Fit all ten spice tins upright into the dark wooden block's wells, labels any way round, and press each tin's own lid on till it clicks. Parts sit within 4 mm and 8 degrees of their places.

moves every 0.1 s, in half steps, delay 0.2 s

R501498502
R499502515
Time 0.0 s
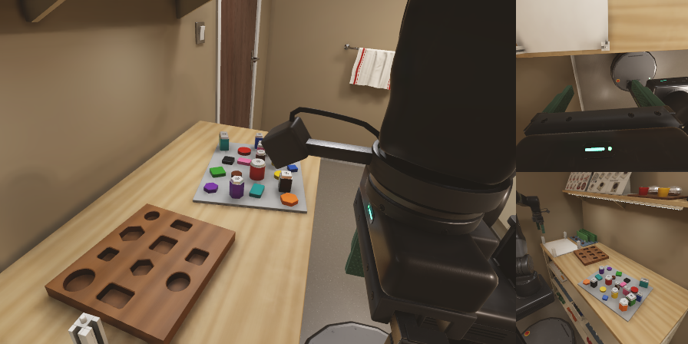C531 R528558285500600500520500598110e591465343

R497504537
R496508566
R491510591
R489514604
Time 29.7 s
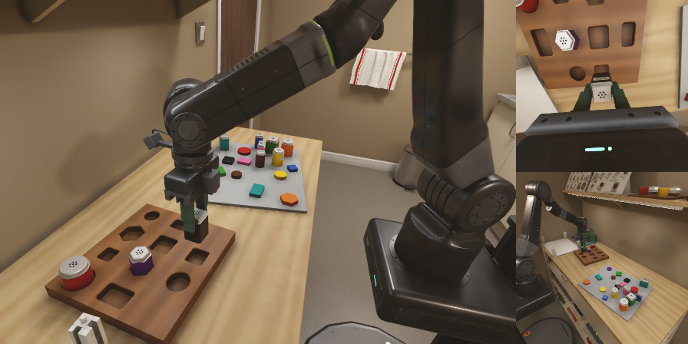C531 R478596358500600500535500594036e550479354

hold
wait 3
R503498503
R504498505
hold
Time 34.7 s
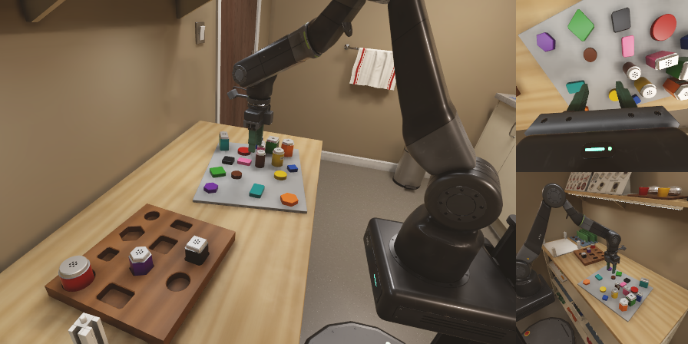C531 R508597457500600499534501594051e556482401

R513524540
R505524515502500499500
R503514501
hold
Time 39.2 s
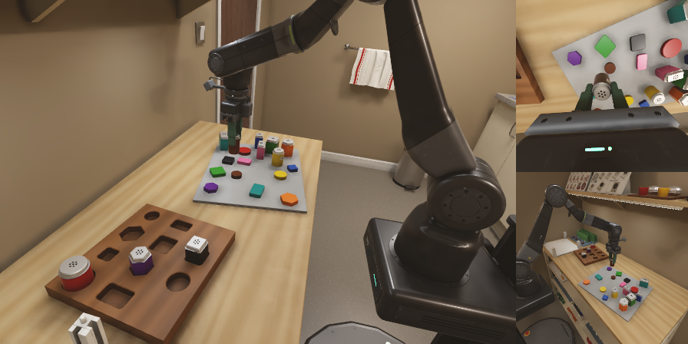C531 R489589443500600500533500594033e551483393

R433498416
R433500416
R433500416
R434498418
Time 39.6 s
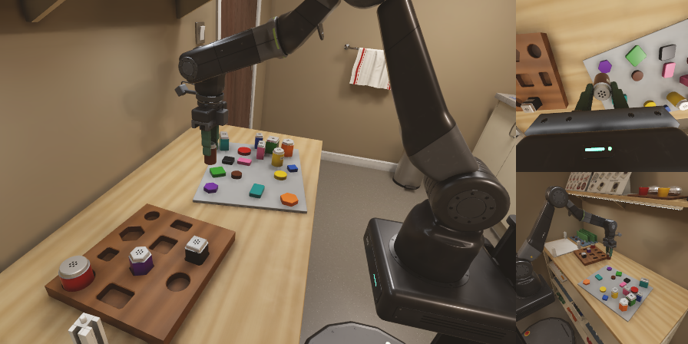C531 R472589422500600500533500594033e542486383

R436500418
R436504418
R436508420
R444514430
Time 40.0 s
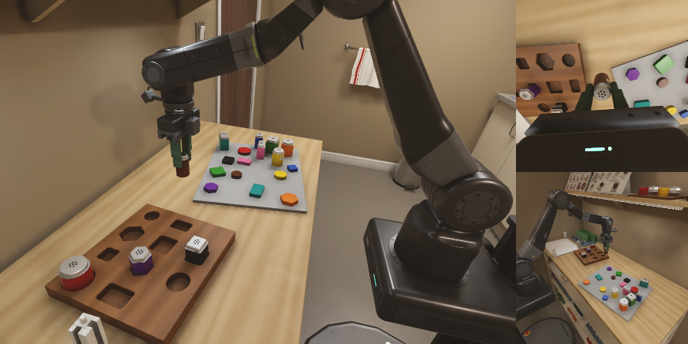C531 R459589406500600500533500594033e536490377

R455520445
R475524468
R492524488
R499514498
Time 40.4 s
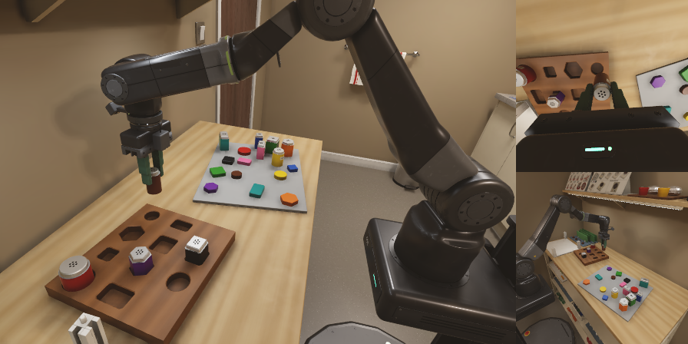C531 R445594390501600500533500594033e527498369

R502504499
hold
hold
hold
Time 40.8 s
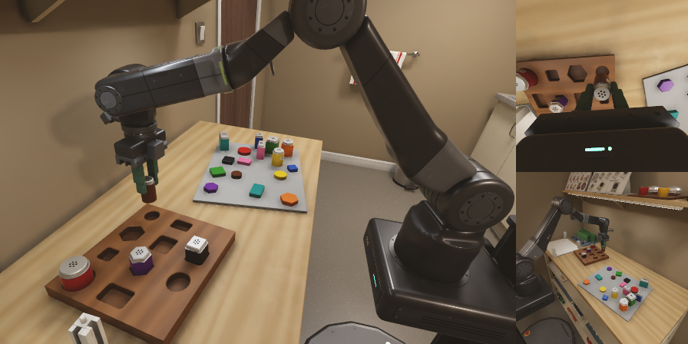C531 R444597389500600500533500594033e526499369

hold
R503498503
hold
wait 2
R502518499
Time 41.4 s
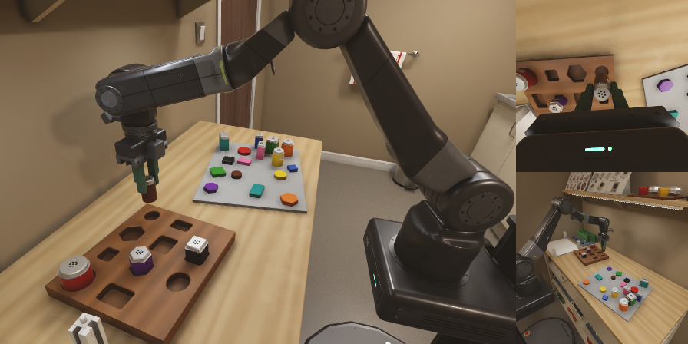C531 R444597390500600500533500594033e526499369

R500538500
R500550500
R503550501
R504542501
R502532499
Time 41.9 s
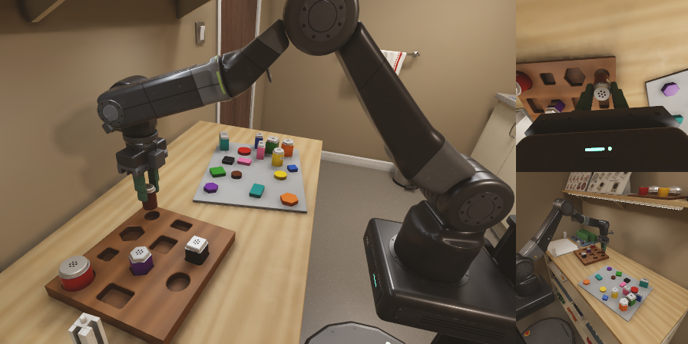C531 R444604390500600500533500594033e524502369

R502526499
R502520499
R503510501
hold
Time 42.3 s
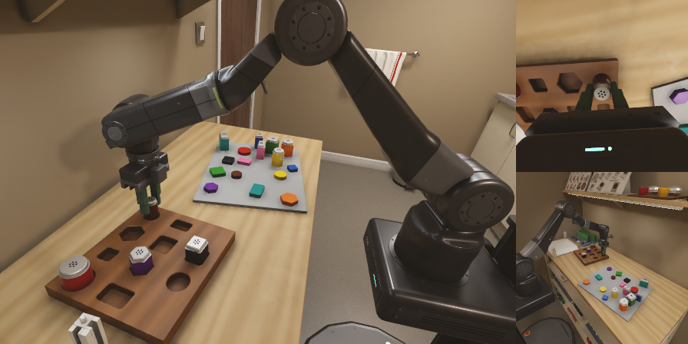C531 R444612390500600500533500594033e521505369

hold
R502500499500500500512
hold
hold
hold
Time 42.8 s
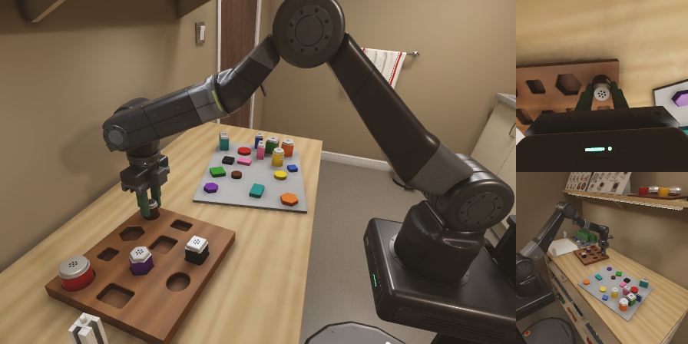C531 R444613390500600500533500594033e520506369

hold
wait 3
R503476501
R503454503
R511440509
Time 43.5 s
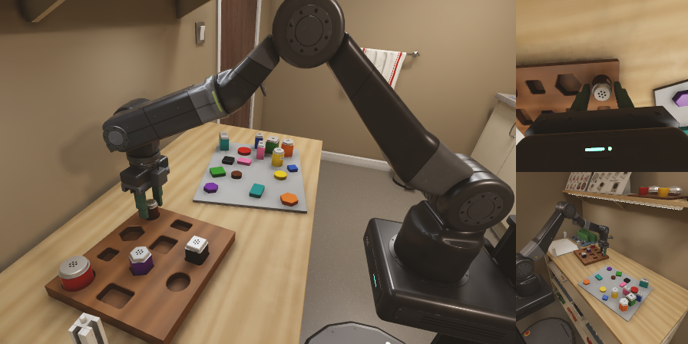C531 R444614389500600500533500594045e520506369

R521438519
R543448543
R563464566500500500515
R575478577
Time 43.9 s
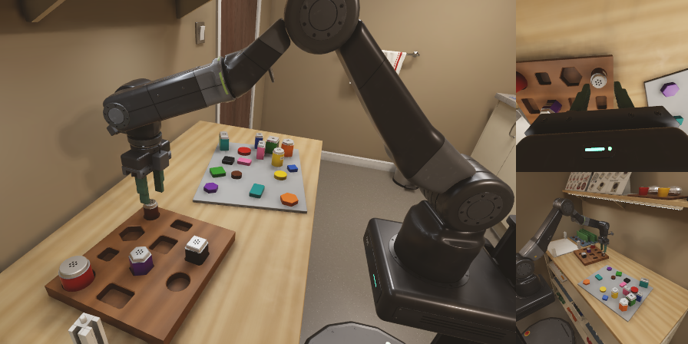C531 R446602392500600500533500594045e526500370

R578488578
R578496578
R578498580
R578498580
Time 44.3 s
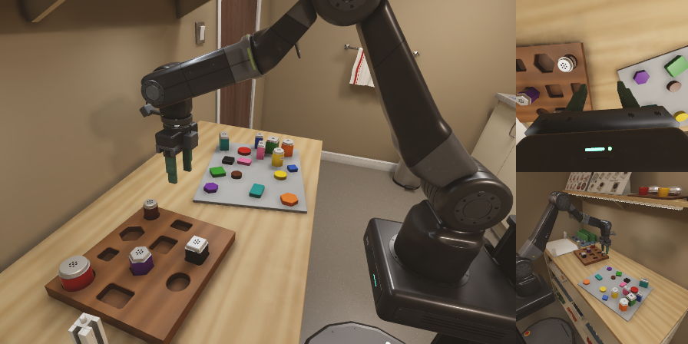C531 R462597407500600499533501594060e535490378

R579498577
R578498578
R578496578
R578498578
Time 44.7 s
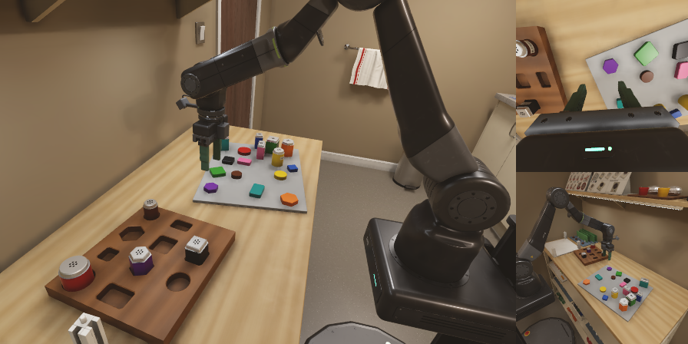C531 R481597427500600499533501594060e546484388

R578498578
R578498578
R578498578
R579498577
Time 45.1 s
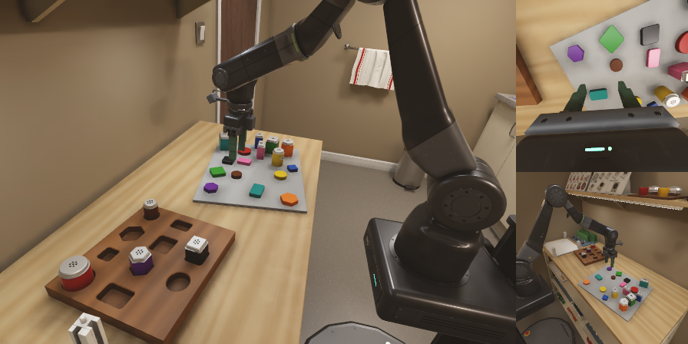C531 R496597443500600499533501594060e552482395

R578498578
R578500578
R575506577
R568514567
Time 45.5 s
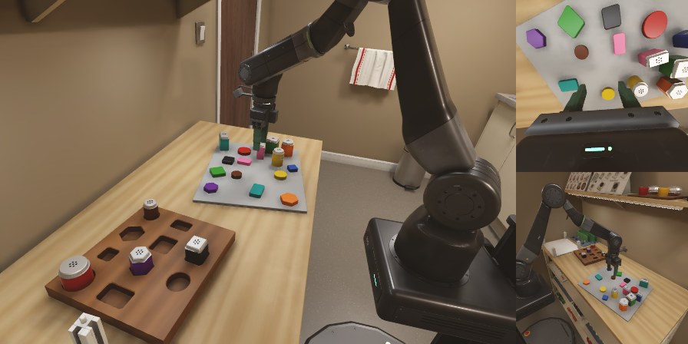C531 R515597463500600499533501594060e560482406

R554520552
R533524531
R516524512
R504514501
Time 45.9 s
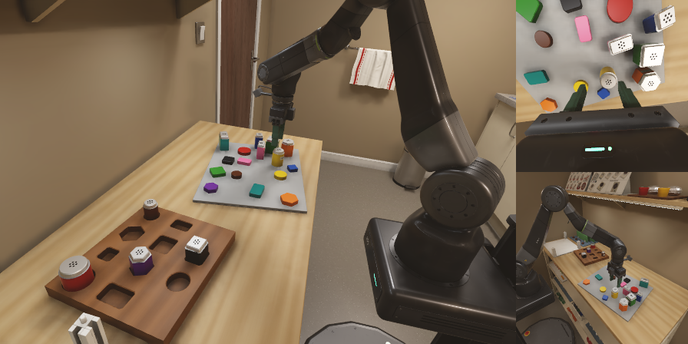C531 R527600476500600499533501594060e563484413

R501502497
hold
hold
hold
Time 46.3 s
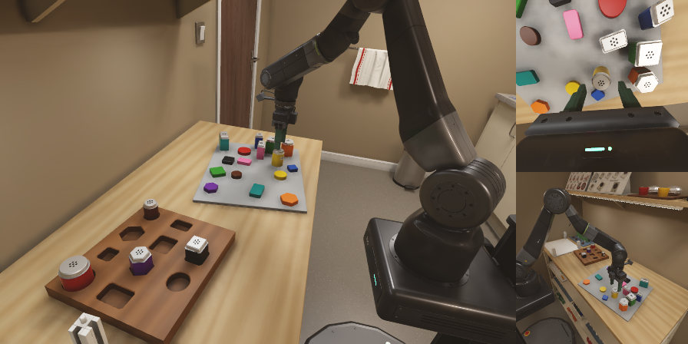C531 R529603478500600500533500594060e563485415

hold
hold
R501498496
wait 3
R501512497
R501528497
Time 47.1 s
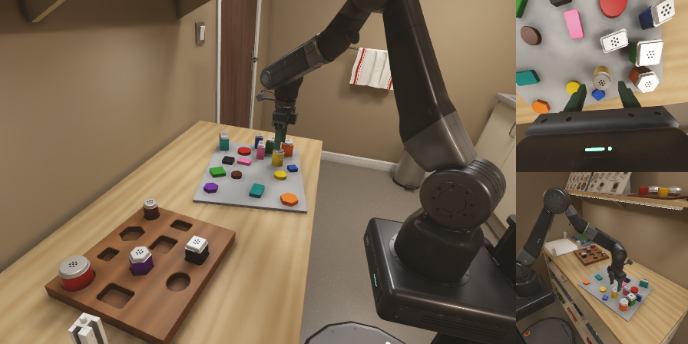C531 R529603477500600500533500594060e563485415

R501538497
R501538497
R501530497
R501522497
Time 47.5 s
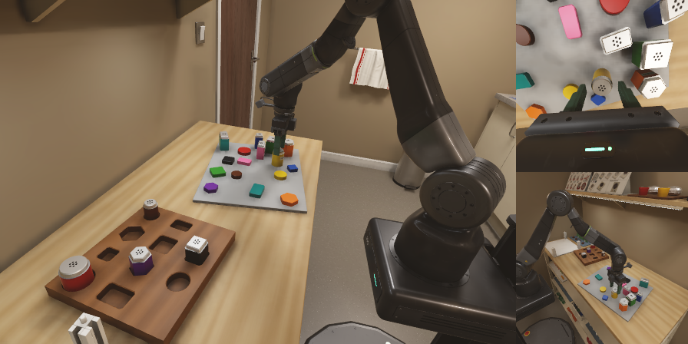C531 R529610477500600499533500594060e561488417

R501510497
hold
R501498497
hold
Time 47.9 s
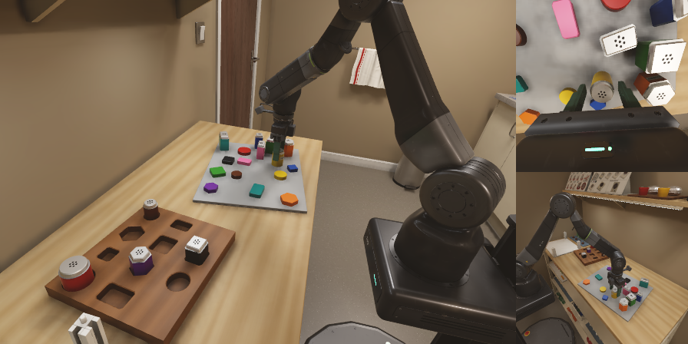C531 R529614477500600500533500594060e559490419

R502498499500500500471
hold
hold
hold
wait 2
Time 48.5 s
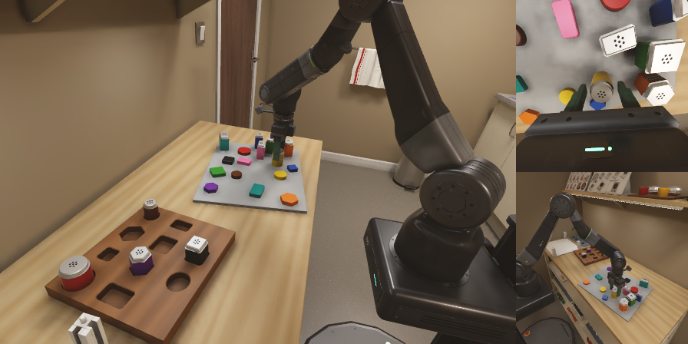C531 R529614477500600499533500594047e559490419

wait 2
R501476497
R501452497
R501428497
R500416494
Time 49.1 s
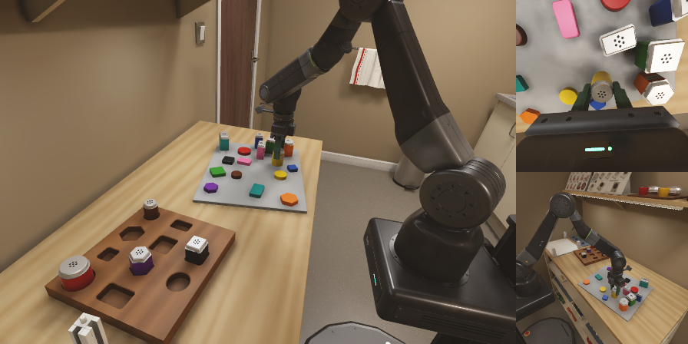C531 R529612477500600499533500594041e560489418

R496420480
R487436460
R472458433
R462474409
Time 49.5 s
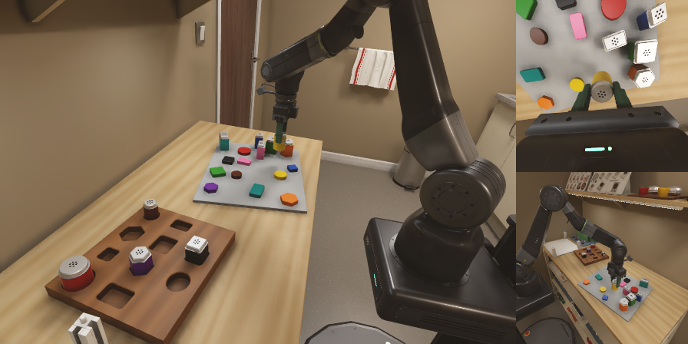C531 R528596476500600500533500594041e565482411

R459484400
R461492397
R459498398
R459498398
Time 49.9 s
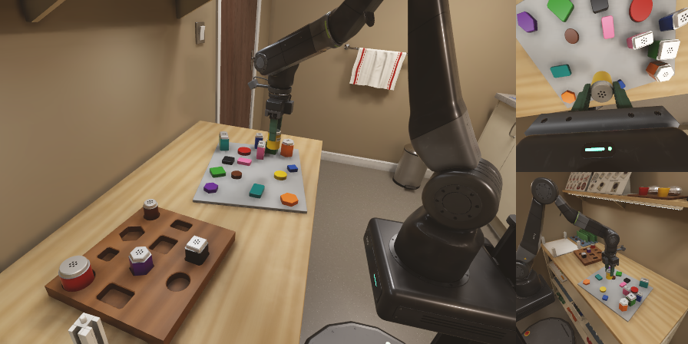C531 R521589458500600500533500594041e566476399

R459498398
R461498397
R459500398
R459498400
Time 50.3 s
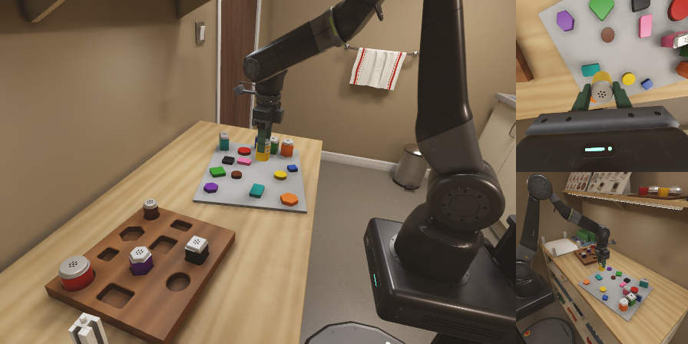C531 R511589436500600500533500594041e566473387

R459498400
R459500400
R459500398
R459498398
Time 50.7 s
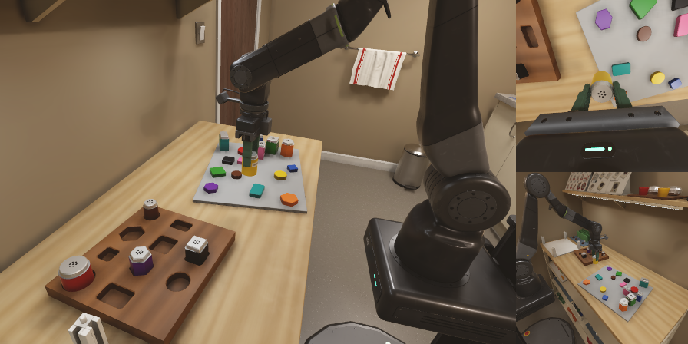C531 R502589413500600500533500594041e564472377

R459498400
R459500400
R459500400
R459498400
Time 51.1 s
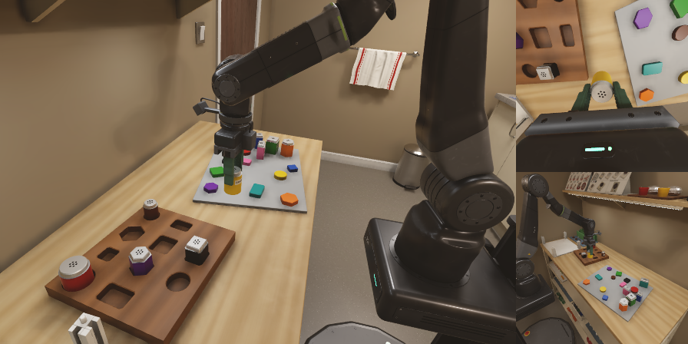C531 R493589391500600500533500594041e561472368

R460498401
R460500401
R459504400
R460508401
